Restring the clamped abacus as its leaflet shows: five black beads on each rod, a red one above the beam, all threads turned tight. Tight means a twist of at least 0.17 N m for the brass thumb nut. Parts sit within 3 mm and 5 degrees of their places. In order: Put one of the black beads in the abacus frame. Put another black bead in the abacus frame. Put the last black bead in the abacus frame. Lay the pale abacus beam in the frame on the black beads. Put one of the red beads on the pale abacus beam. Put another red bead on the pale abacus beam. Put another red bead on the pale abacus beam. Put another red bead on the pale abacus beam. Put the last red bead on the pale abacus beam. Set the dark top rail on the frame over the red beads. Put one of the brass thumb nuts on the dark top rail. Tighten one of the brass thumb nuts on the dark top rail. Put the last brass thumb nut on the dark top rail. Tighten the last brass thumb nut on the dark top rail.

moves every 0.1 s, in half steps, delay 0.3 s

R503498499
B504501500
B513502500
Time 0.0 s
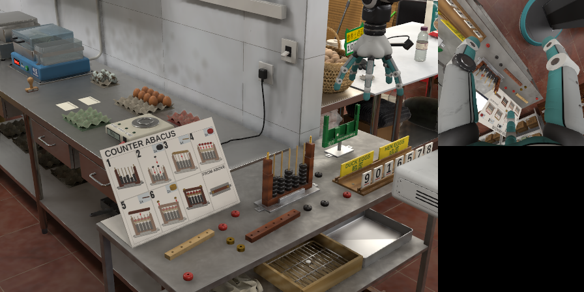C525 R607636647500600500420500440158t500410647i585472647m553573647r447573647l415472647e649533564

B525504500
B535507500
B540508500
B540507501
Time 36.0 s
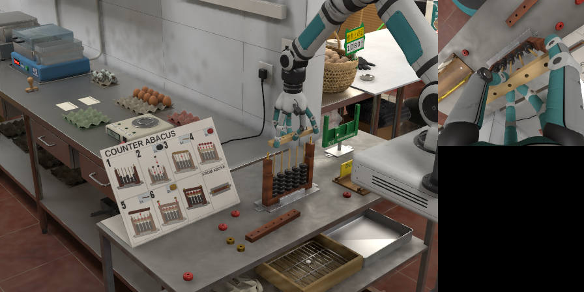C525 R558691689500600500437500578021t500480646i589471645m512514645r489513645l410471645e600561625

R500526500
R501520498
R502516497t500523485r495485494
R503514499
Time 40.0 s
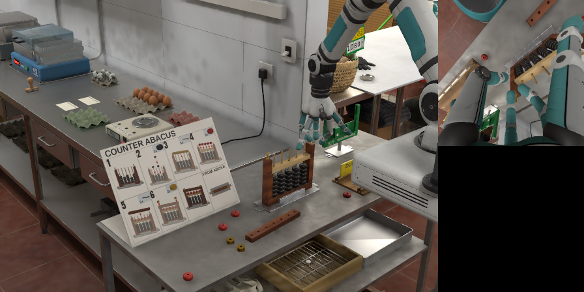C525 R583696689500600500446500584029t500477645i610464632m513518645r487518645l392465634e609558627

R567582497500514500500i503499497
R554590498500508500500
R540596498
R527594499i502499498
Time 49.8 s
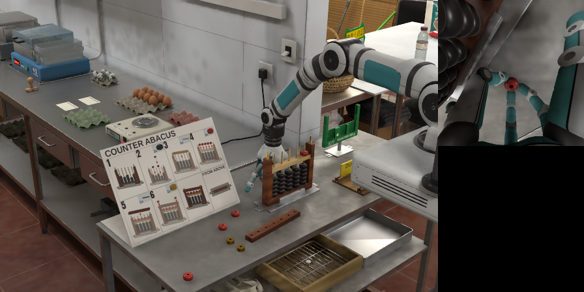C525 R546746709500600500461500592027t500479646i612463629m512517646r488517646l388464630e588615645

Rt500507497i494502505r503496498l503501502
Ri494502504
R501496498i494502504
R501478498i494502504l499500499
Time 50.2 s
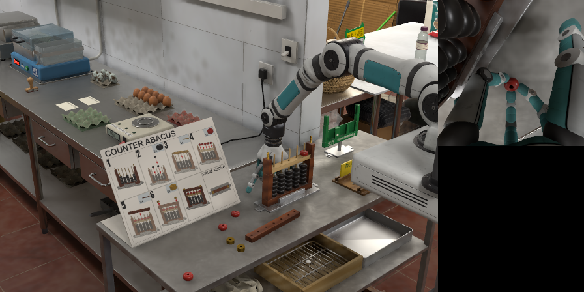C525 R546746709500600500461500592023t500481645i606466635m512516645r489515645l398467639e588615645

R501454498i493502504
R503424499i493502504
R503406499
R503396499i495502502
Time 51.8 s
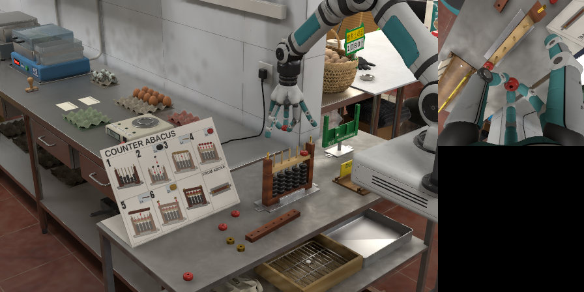C525 R557689700499600500449499586023t500481645i589471645m511517645r489515645l405470643e600565630

R506504494
hold
hold
R503516499
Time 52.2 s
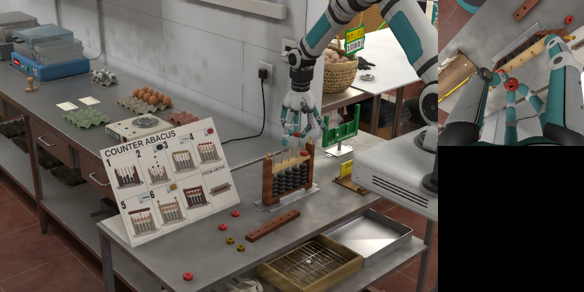C525 R565692694500600500437500578023t500481645i589471645m512516646r489515645l405470643e603562628

R504534501
R504540501
R503534499t500505497m497495497r503497498l496498498
R501538498t500502499m499498499r501499499l499499499
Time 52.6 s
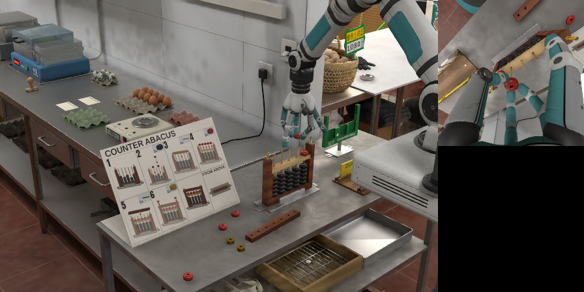C525 R565694694500600499438500578023t500481645i589471645m512516646r489515645l405470643e603562628

R501544498t500499500m500501500r499500500l501500500
R501546498r499501500l503501502
R503542499t500499500m501501500l500501500
R504528498r499501500
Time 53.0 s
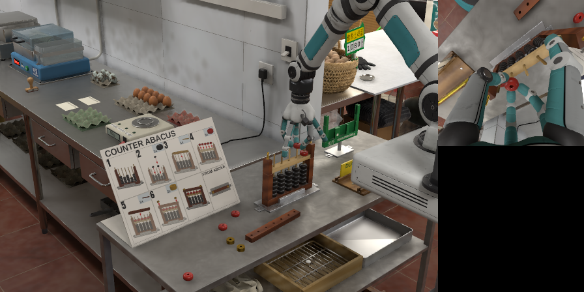C525 R565703694500600499438500578024t500480645i589471645m512517646r489516645l404469642e601567632

Rt500497500i504499498m503503500r498503500l497499498
Rt500496500r498503500
Ri508497496m502503500r498503500l493497496
R501494498t500498501i514495492r498503501l489496492
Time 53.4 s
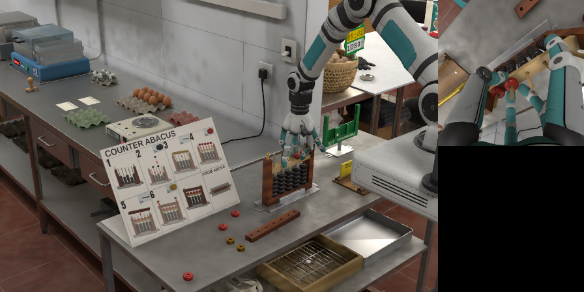C525 R565711694500600499438501578027t500479646i589471645m513518646r488517645l407471645e599572635

R500478500t500497501i515495490m502502501r498503501l493498495
R498456496i512496491r498503501l490497492
R486434488i508497493l491497492
R473420480500502500500t500499500i505498495m501501500l493498494
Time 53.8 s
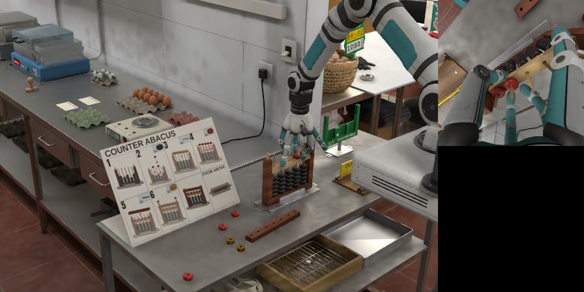C525 R565710694500600499438500578035t500474646i601467639m515521646r485520646l398467639e599572635

R453424469500510500500t500499500i504499497l495498495
R438440456500520500500
R424462447500526500500
R418480446500528500500
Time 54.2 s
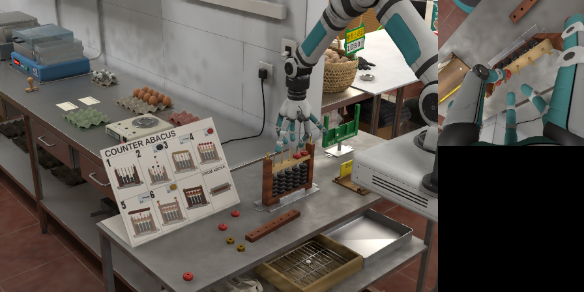C525 R561696691500600500439500579040t500472647i611464630m517522647r484523646l389464631e600564629

R417496445498530499500
R417506445499532502500
R419518444499532502500
R421526445499530502500
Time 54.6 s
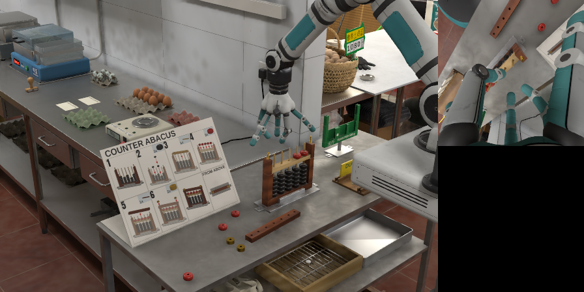C525 R544689680500600500455500590041t500472647i613463629m517523647r484523646l387463629e595560621

R426542449499530502500
R434554454501528503500
R448570463502518501500
R459582471
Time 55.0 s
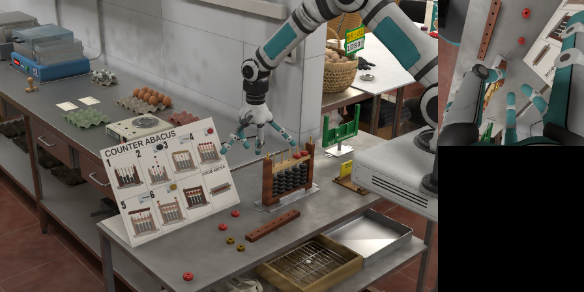C525 R526694668500600500478500597041t500472647i613463629m517523647r484523646l387463629e585564617

R473592480499500502500
R484596487
R496596495
R501592498
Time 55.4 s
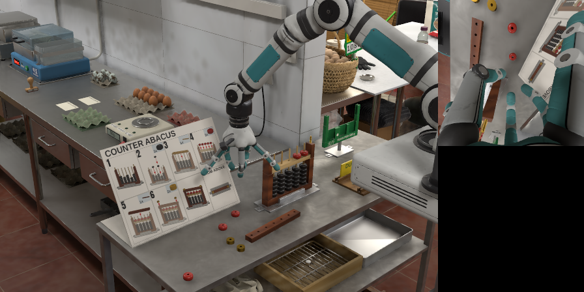C525 R515711660501600500489500599041t500472647i613463629m517523647r484523646l387463629e575575616

R503574499
R503552499
R503524499
R503506499
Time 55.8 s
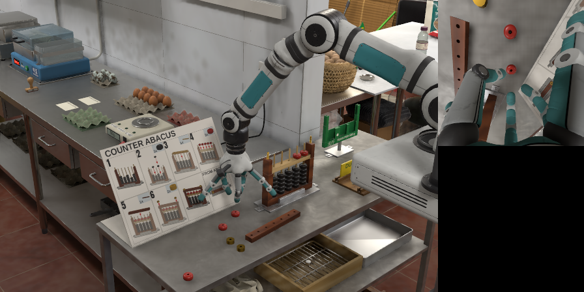C525 R513731659501600499488501599041t500472647i613463629m517523647r484523646l387463629e568590619

hold
hold
R504516501
R504536501t500502500m499499500r500499500
R504544501t500505500m497496500r503496500
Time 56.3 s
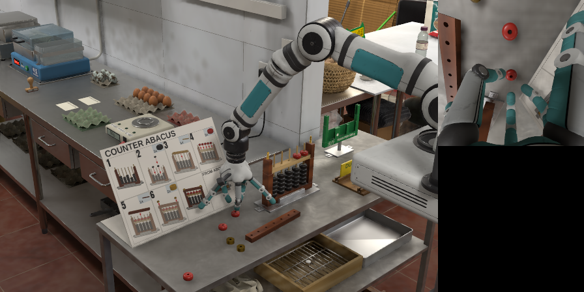C525 R513736659500600500488500599041t500472647i613463629m517523647r484523646l387463629e567596620

R503536499t500505500r505494500
R504522498t500505500m497496500r503497500
Rt500505500m497496500r503496500
Rt500505500m497496500r502497500
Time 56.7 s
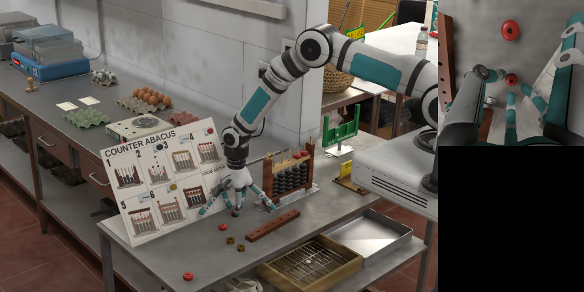C525 R513743659500600500488500599038t500474647i613463629m516522647r484522646l387463629e566601621

Rt500502499m499499499r501498499
Rt500505497i498500502m497496498r502496498l503501503
Rt500508495i495502505m495493496r504494496l505502505
R503494499t500509496i493502506l506502505
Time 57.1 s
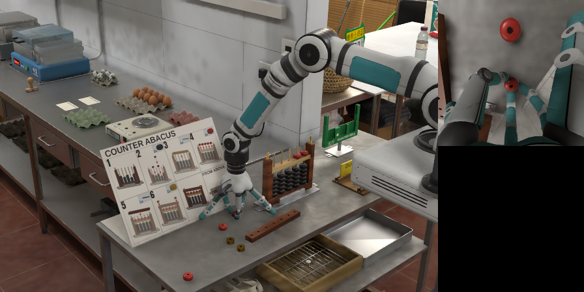C525 R513746659500600500488500599026t500480647i613463629m513517647r488517647l387463629e565603622

R503478499t500508496i493502506r504495497l506502505
R502454501i494502505l506502505
R502426501i494502505l506502505
R503408499l506502504
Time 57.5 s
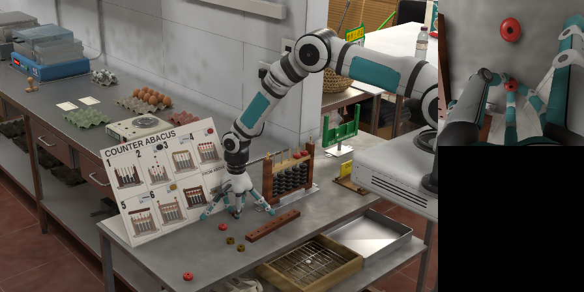C525 R513746659500600500488500599023t500481646i609465633m512517646r489515645l391465633e565603622

R503398499m496493496l506502504
R503394499i498501501l506502504
R508394503l507502504
R516396508i499500501l505502503
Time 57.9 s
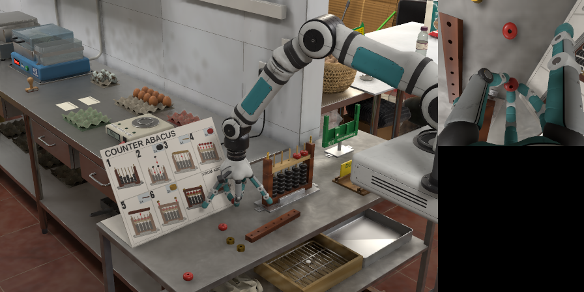C525 R513732659500600500488500599023t500481646i602467639m512517646r489515645l399467639e568592620

R529400517i496501502
R541406525500498500500l503501501
R557422533500486500500
R571436542498474499500i496501502
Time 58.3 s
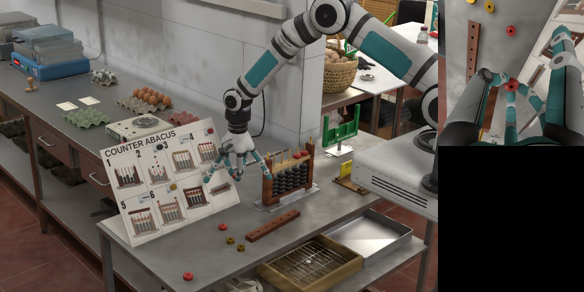C525 R514709660499600500488500599023t500481646i600468640m512517646r489515645l406470643e574576616

R581456549499466497500i496501502l502501501
R586472555501466498500
R591486555500466500500i497501501m497493496
R591492555500466500500
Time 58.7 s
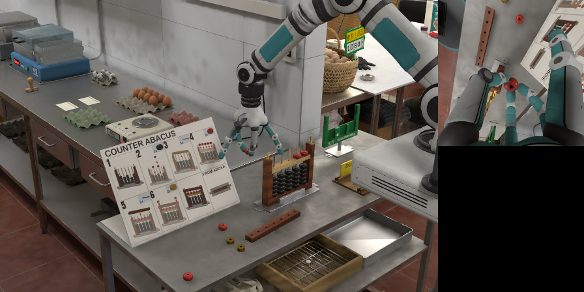C525 R526692667499600500478500598023t500481646i595469642m512517646r489515645l409471644e585564615

R589500554501466498500i498501501
R582504550501468498500
R564512538500476500500
R543518526500484500500
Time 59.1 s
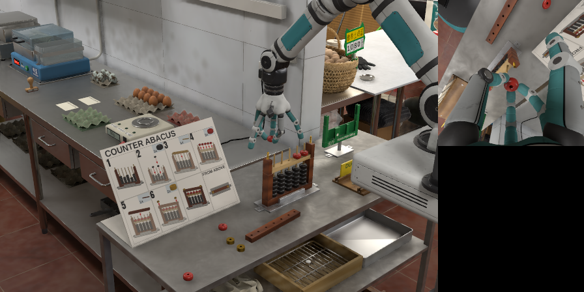C525 R544689679499600500454500589023t500481646i590470644m512516646r489515645l411471645e595560620

R521514512
hold
hold
hold
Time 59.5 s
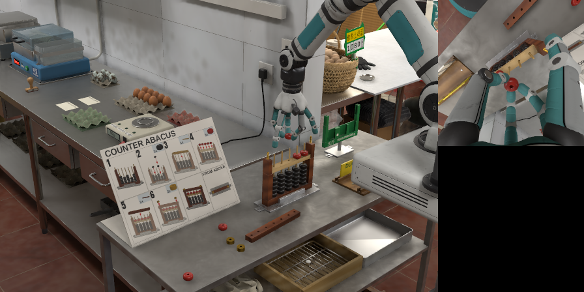C525 R558691688499600500438500579023t500481646i589471645m512516646r489515645l411471645e600560625

R503516499r504496498
R503534499
R503538499
R503534499t500506497m497495497r503497498
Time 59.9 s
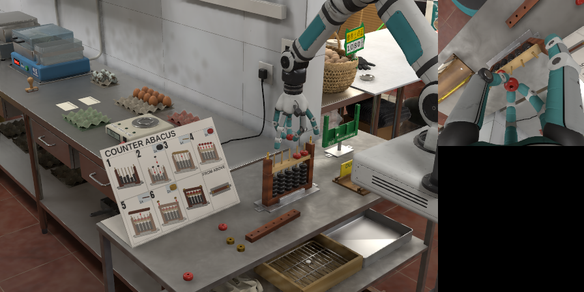C525 R558692688500600500438500578023t500481646i589471645m512516646r489515645l411471645e600561625

R503536499t500502499m499498499r501499499
R501544498t500499500m500501500r499500500
R501546498r499500500
R504544498t500499500m500501500r499501500
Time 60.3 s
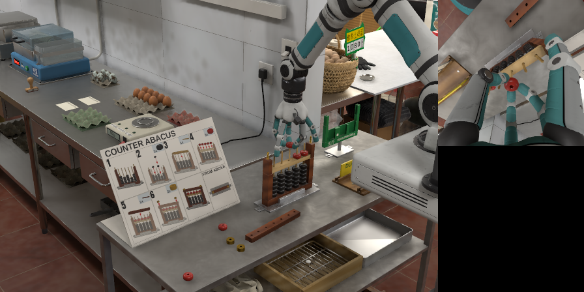C525 R558700688500600500438500578023t500481646i589471645m512516646r490516646l411471645e598565628

R503526499m501501500
R503508499t500497500m502502500r498503500
Rt500495500i508497496m503504500r497505500l492497496
Rt500495500i513496492r497505500l485495491
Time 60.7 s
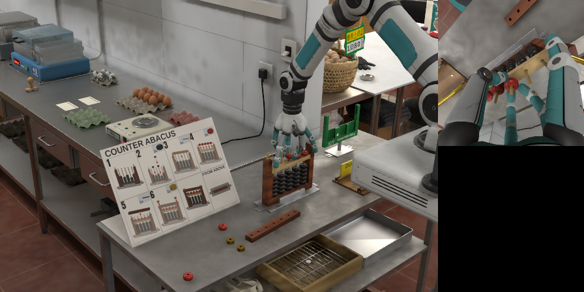C525 R558710688500600500438500578026t500479646i589471645m513518646r488516646l411471645e596571632

Ri513496492r497503501l485495491
R501494498t500497501i513496491m501501501r498502501l488496491
R499476497i511497492m501501501r498502501l490497492
R496454495i508497493l493497494
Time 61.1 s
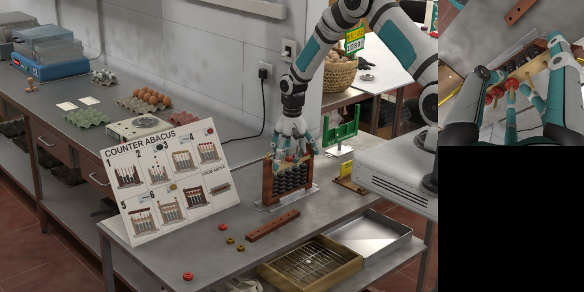C525 R558711688500600500438500578035t500475646i596469642m515521646r486520646l404469642e595571632

R484432484t500499500i505498495r499501500
R469422470l498499498
R450430452
R434450440
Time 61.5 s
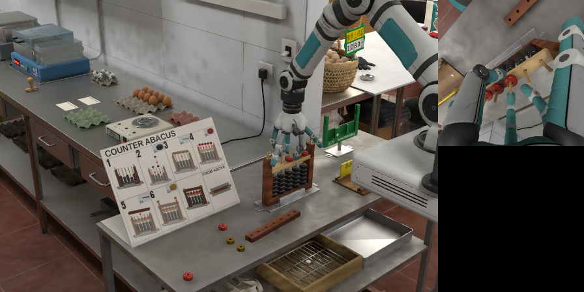C525 R558706688500600500438500578040t500472647i610465632m516523647r484523647l389464631e596568630

R424472433l498500498
R423488432
R421500431
R422510429l497499497
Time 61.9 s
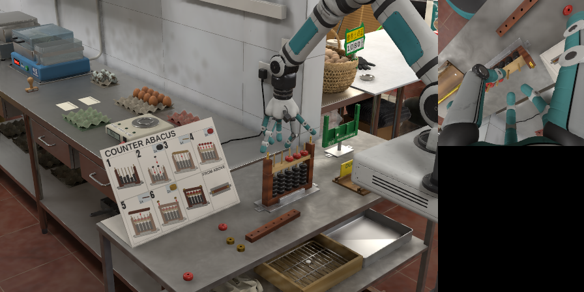C525 R547692678500600500438500578041t500472647i612463629m517523647r483523647l389464631e595560620

R424518430
R426526431
R428534435
R431546437l498499498
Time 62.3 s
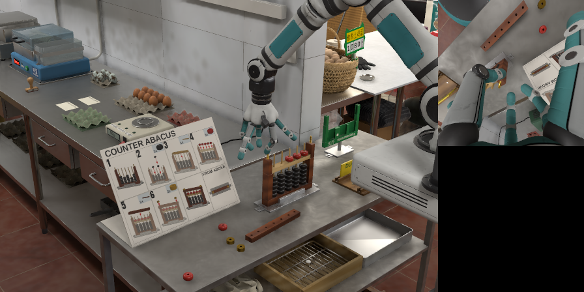C525 R530692663500600500438500578041t500472647i612463629m517523647r483523647l389464631e587561613

R438558442
R447570450
R459584461l500500499
R471594471
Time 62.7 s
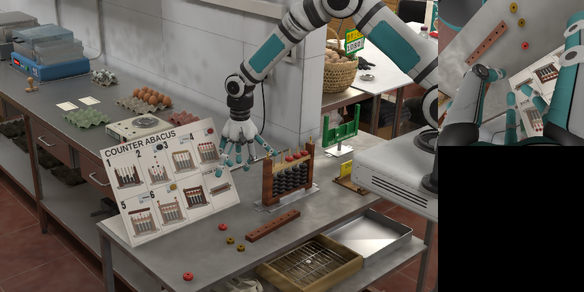C525 R514700649500600500438500578041t500472647i612463629m517523647r483523647l388464630e576567609

R485598483
R494594491
R501578498l498499498
R503554499l498499498
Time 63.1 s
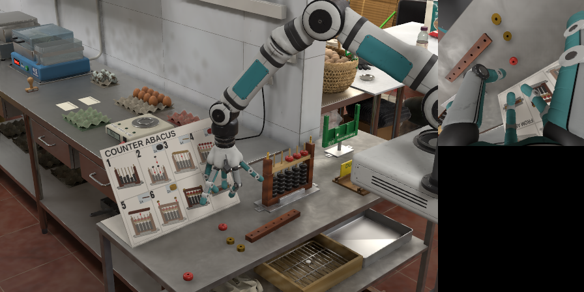C525 R504718640501600500438500578041t500472647i612463629m517523647r483523647l389464631e566581607

R503526499
R503506499l496499496
hold
hold
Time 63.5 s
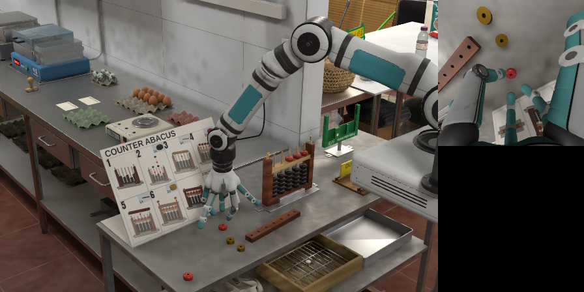C525 R502735639500600500438500578041t500472647i612463629m517523647r483523647l391465633e561594609

Rl498499498
hold
hold
Rl496499496
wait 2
R504516501
R503536502t500502500m499498500r501499500
R503544502t500505500m497496500r503496500
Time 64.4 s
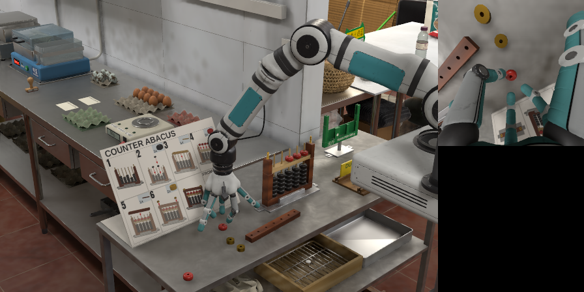C525 R502736639500600500438500578041t500472647i612463629m517523647r483523647l391465633e560594609

R503538499t500505500m497496500
R504522498t500505500m496495500r503496500
Rt500505500m496495500r503496500
Rt500505500r503496500
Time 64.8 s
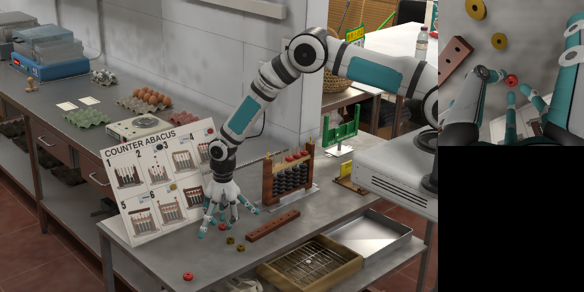C525 R503744639500600500438500578035t500475647i612463629m515520647r485521647l391465633e559600610

Rt500503499i500500501m498498499r502497499
Rt500506497i497501503m496495497r504495497l499499499
Rt500509495i494502505m495493495r505493496l502501502
R503494499i494502505l505502504
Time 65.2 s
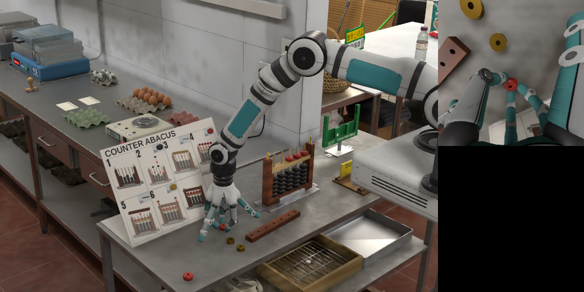C525 R503746639500600500438500578025t500480647i613463629m512516647r488517647l391465633e559602610

R502476501i494502505l506502505
R502450501i494502505l506502504
R503422499i494502505l505501504
R504402501i494502504l504501503
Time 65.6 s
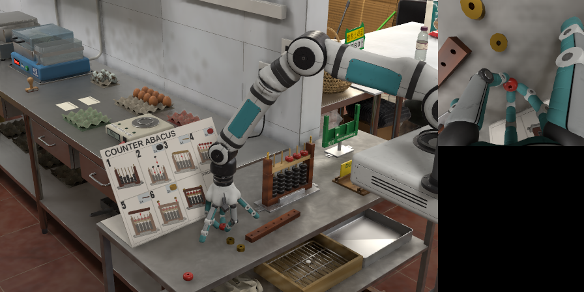C525 R503745639500600500438500578022t500481646i607465634m511515646r488516646l395466636e559602610

R508390506i494502504l505501503
R517390511i494502504l502501501
R526396522i493502504
R538402533r505494496l502501501
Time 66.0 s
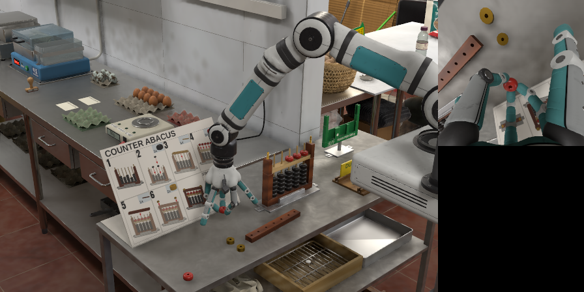C525 R503728639499600500438500578022t500481646i600467639m511515646r488516646l400467640e562590609

R551412543l504501502
R561422550i497501501
R569434558i497501501m495495497l504501502
R575446564
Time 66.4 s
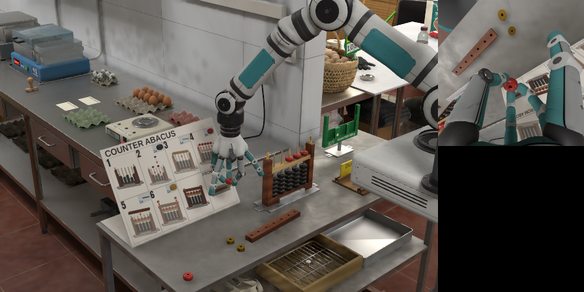C525 R509706645499600500438499578022t500481646i593469643m511514646r489516646l403469642e571573608

R580458568i498501501r504494497l503501501
R582464569
R582470569l503501501
R583476570
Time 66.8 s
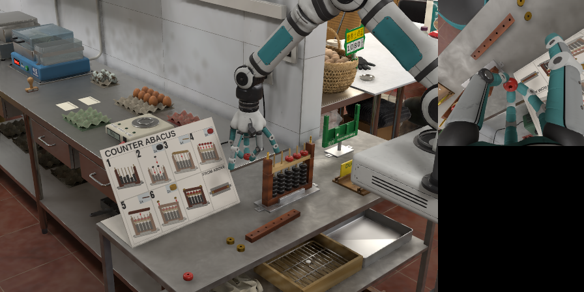C525 R524693658499600500438500578022t500481646i590470645m511515646r489516646l408470644e583562611

R583488570
R579500565
R557516548
R534528528
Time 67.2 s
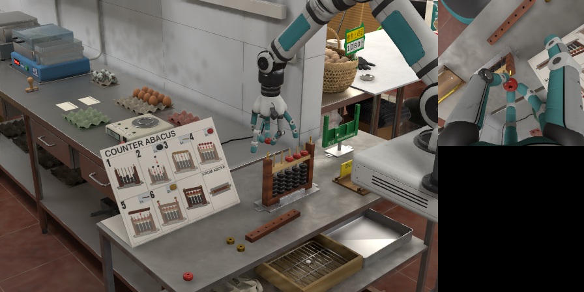C525 R541687674499600500438500578022t500481646i589471645m511515646r488516646l411471645e593558616

R517522511
hold
hold
hold
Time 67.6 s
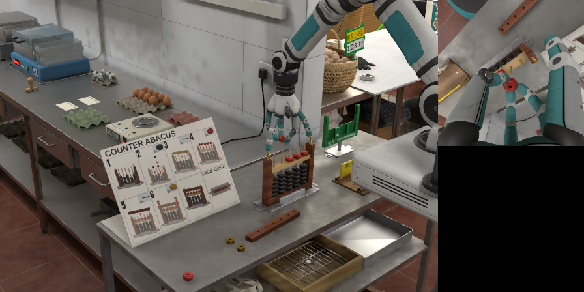C525 R552692683500600499438500578022t500481646i589471645m511515646r488516646l411471645e597560622

hold
hold
R501518498
R499536497
R499540497
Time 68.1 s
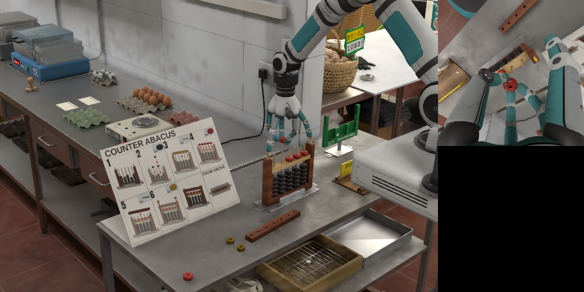C525 R552692683500600500438500578022t500481646i589471645m511515646r488516646l411471645e597560622

R500534500t500507497m497496498r504495497
R503536499t500502499m499499499r501498499
R503542499t500499500m500501500r500501500
R503546499
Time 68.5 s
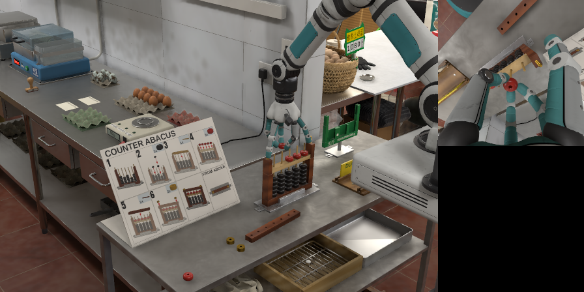C525 R551698683500600500438500578022t500481646i589471645m511515646r488516646l411471645e595564625

R503544499t500499500m500501500r499501500
R503528499m501501500
Rt500497500m502502500r498502500
Rt500494500i508497496m504505500r497505500l492498496
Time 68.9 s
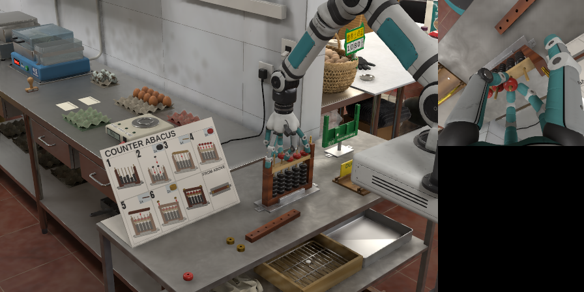C525 R551707683500600500438500578025t500480646i589471645m512516646r488517646l411471645e592569628

Ri515495491r497504500l487496492
Rt500496500i516495490m503504500l487496492
R503494499t500499500i514496490l488496492
R503476499t500498500i510497493m501502500r499502500l491497494
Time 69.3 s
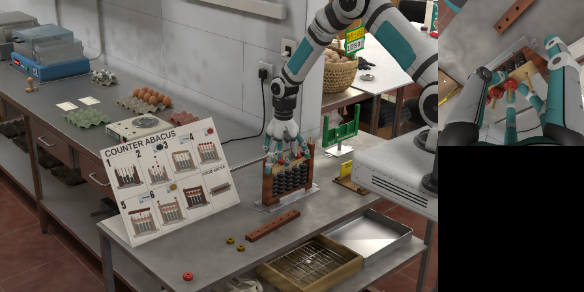C525 R551711683500600500438500578031t500477646i590471645m513518646r486519646l409471644e592571629

R503454499i507498494l493498494
R501426498l494498495
R499410494i502499498
R487408477
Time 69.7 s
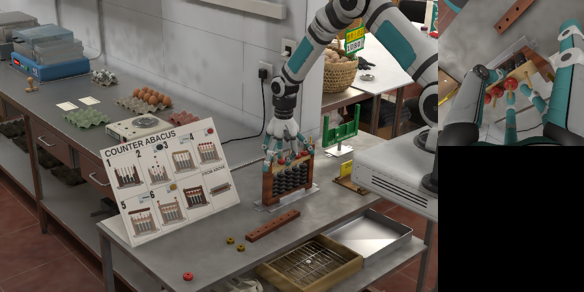C525 R551709683500600500438500578039t500473646i608465633m516522646r484522646l394466635e592570629

R472426455
R457462435l499500499
R447500421
R443524416
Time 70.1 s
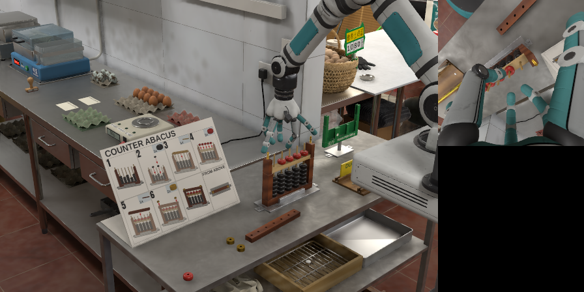C525 R550692681499600500438500578041t500472646i612463629m516523646r483523646l388464630e596560621

R444536417
R448538420
R448538420
R446538419
